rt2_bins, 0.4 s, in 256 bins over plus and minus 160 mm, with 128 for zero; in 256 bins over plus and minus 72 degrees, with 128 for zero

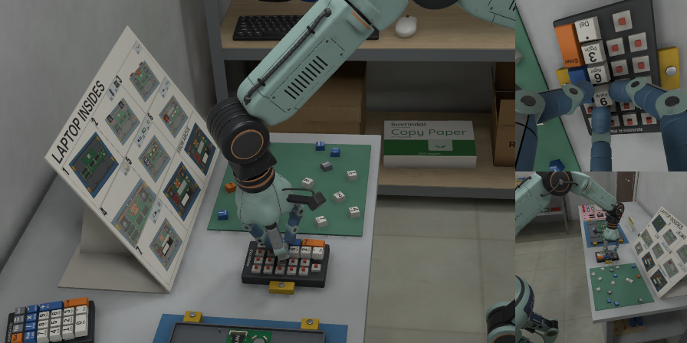R 501 211 46, -17 -15 -97, 71 67 -23, 16, tips 0 -16 146, 14 8 146, -14 8 146. Base. Camera 338 1250 960, 14 -80 -59, -99 -12 -8

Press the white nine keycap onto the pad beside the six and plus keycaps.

0 128 128 126 128 128 128 254 128 128 128 128 128 128 128 128 128 128 128 128
